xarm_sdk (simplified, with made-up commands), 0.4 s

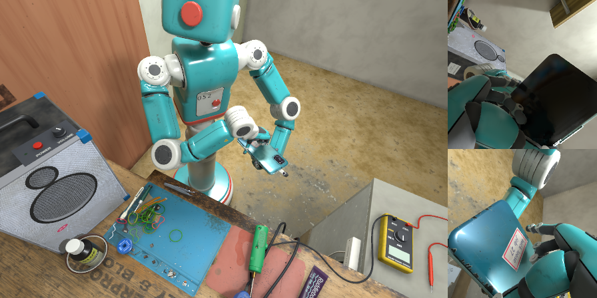R 287 76 102, 17 5 -98, -20 98 1, 59, tips 11 -15 78, 15 78 78, 4 29 45, -7 27 40, -15 27 36. L 328 84 98, 7 0 100, -14 99 1, 49, tips 10 10 79, 14 -72 81, 4 -25 69, -7 -25 69, -17 -62 71. Camera 601 -220 651, -50 29 -81, 41 91 7
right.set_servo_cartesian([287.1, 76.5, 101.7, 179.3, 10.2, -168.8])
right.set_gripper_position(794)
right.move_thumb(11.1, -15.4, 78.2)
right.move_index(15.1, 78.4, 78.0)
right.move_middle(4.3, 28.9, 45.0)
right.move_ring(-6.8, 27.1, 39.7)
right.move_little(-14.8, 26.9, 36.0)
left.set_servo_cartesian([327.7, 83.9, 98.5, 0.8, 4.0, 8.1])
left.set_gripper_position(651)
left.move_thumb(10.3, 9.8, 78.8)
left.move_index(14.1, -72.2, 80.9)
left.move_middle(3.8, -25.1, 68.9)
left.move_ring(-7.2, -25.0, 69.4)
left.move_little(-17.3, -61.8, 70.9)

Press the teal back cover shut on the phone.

right.set_servo_cartesian([286.9, 76.3, 114.2, 179.3, 10.2, -168.8])
right.set_gripper_position(787)
right.move_thumb(10.2, -15.4, 78.2)
right.move_index(14.7, 78.4, 77.9)
right.move_middle(4.3, 29.0, 45.6)
right.move_ring(-6.9, 27.3, 40.1)
right.move_little(-14.5, 27.0, 35.9)
left.set_servo_cartesian([327.8, 83.8, 98.9, 0.9, 4.0, 8.1])
left.set_gripper_position(451)
left.move_thumb(10.0, 7.5, 79.3)
left.move_index(13.9, -68.3, 82.4)
left.move_middle(3.8, -25.2, 69.0)
left.move_ring(-7.0, -25.8, 70.3)
left.move_little(-17.3, -62.3, 70.3)
